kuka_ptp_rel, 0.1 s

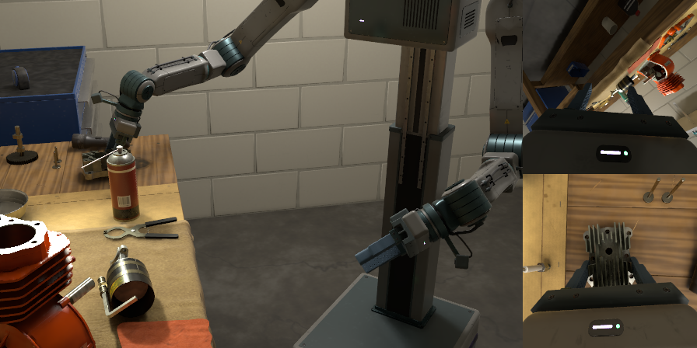R joints 4 46 86 30 -71 -142, 542 -619 42, 34 -26 -91, -61 -79 0, 73. L joints 17 11 82 58 -61 71, 691 196 76, 59 -63 -50, 73 15 67, 66. Torso joints 888. Camera 1632 598 709, -76 -51 -41, -56 83 -1

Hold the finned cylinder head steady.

R: PTP_REL {A1 0.05, A2 0.42, A3 0.47, A4 0.35, A5 -0.47, A6 0.23}
R: GRIP(62.6)
L: PTP_REL {A1 0.03, A2 -0.02, A3 -0.06, A4 -0.02, A5 0.00, A6 -0.02}
